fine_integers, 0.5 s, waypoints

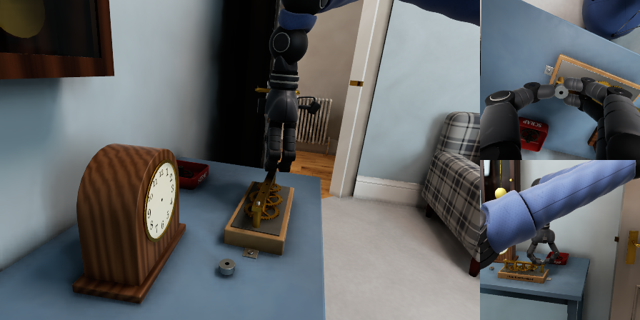R 616 -196 82, 1 0 -100, -46 89 0, 12, tips 0 -19 158, 15 15 159, -15 16 160. Base. Camera 443 401 299, 38 -87 -32, -91 -42 7
61631,-19628,8150,-7427,30431,-11,1219,0,-1914,15808,1517,1480,15930,-1517,1629,15982,0,0,0

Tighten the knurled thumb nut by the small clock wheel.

61531,-19528,8106,7576,30427,-30,0,0,-1429,15539,1517,1246,15839,-1517,1127,15683,6,3,2
